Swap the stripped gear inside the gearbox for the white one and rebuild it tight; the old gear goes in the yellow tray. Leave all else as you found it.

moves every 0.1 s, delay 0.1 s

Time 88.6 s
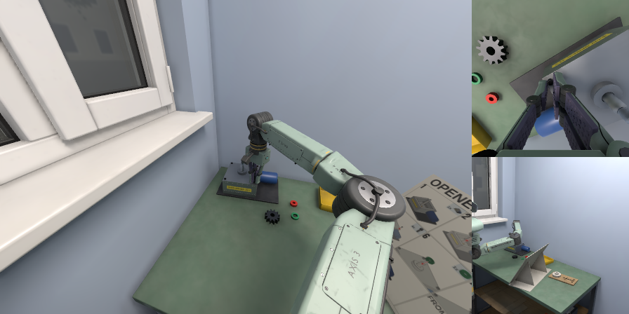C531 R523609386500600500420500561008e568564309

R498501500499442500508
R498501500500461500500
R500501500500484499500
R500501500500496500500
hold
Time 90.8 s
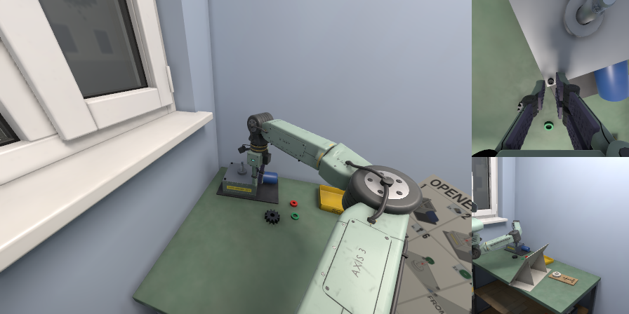C531 R524609383500600499564500576016e568557306

R498500498501561500500
R496500499501560500500e501500499
R497500500500560500500e500502501
R497500501500561501500
R497499502500562500500e499500501
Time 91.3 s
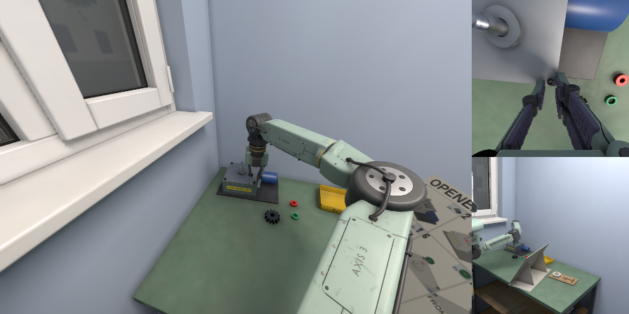C531 R522610383500600500599500489016e567554305

R497499502500562500500
R497501502500560500500e499504503
R499500503500560500500e499503502
R499500503500556500491
R500500502500538500500
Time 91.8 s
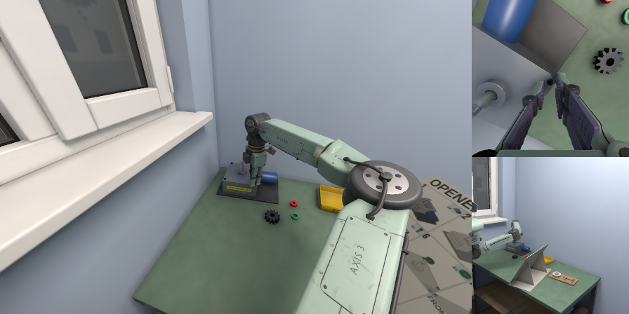C531 R521609384499600500525501403016e567554306

R499500501500517500500
hold
hold
R500500498500475500500
R501500497500451500500
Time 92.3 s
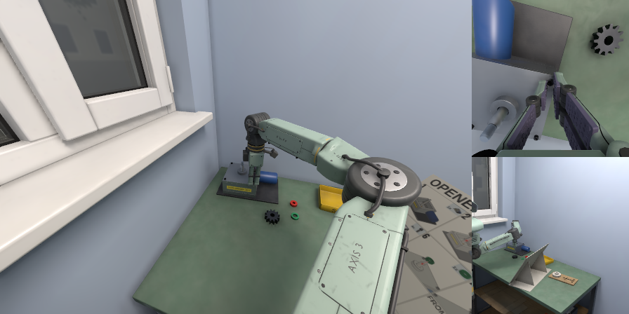C531 R521609385500600500503500400009e566552306

R501500496500439500500
R502500496500438500500
R502500497500438500500
R503500497499439500500
R503500498499440500500
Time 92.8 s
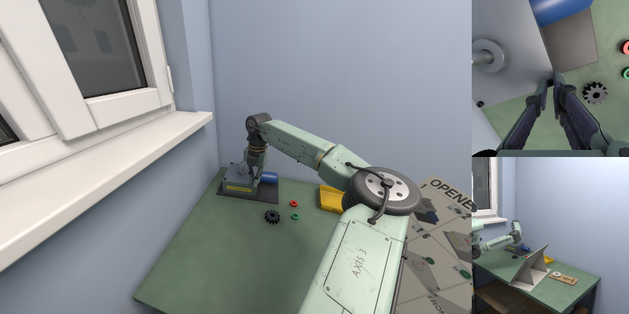C531 R522609383499600501585501447009e568558306

R504500499499440500500
R504500499500440500500
R504500500500439500500
R503500501500439500500
R503500501499438499500
